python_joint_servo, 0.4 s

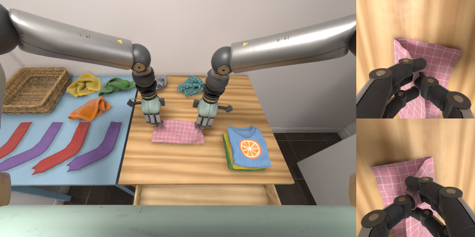R joints 109 25 -124 104 -56 18 -7, 486 -104 899, -12 10 -99, -99 6 12, 0, tips 0 -4 145, 23 -4 145, 0 11 149, -23 -5 145. L joints 110 21 -127 100 -55 22 -16, 499 97 900, -14 -8 -99, 99 -8 -13, 0, tips 0 6 146, 23 4 145, 0 -10 148, -23 0 145. Torso joints 730. Base. Head 0 54. Camera 129 0 1446, 58 0 -82, 0 -100 0
right.servo_j([1.909, 0.429, -2.172, 1.823, -0.978, 0.320, -0.131])
right.gripper.move(0.000)
right.move_thumb(0.000, -0.004, 0.145)
right.move_index(0.023, -0.004, 0.145)
right.move_middle(0.000, 0.011, 0.149)
right.move_ring(-0.023, -0.005, 0.145)
left.servo_j([1.926, 0.359, -2.211, 1.745, -0.962, 0.392, -0.280])
left.gripper.move(0.000)
left.move_thumb(0.000, 0.006, 0.146)
left.move_index(0.023, 0.004, 0.145)
left.move_middle(0.000, -0.010, 0.148)
left.move_ring(-0.023, 0.000, 0.145)
torso.move(0.730)
base.move(0.000, 0.000, 0.000)
head.move(0.001, 0.950)

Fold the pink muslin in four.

right.servo_j([1.860, 0.379, -2.196, 1.673, -0.980, 0.412, -0.205])
right.move_thumb(0.000, 0.004, 0.141)
right.move_middle(0.000, 0.000, 0.145)
right.move_ring(-0.023, -0.004, 0.145)
left.servo_j([1.856, 0.288, -2.213, 1.567, -1.009, 0.474, -0.391])
left.move_thumb(0.000, -0.003, 0.141)
left.move_index(0.023, 0.005, 0.145)
left.move_middle(0.000, 0.000, 0.145)
torso.move(0.729)
head.move(0.003, 0.950)
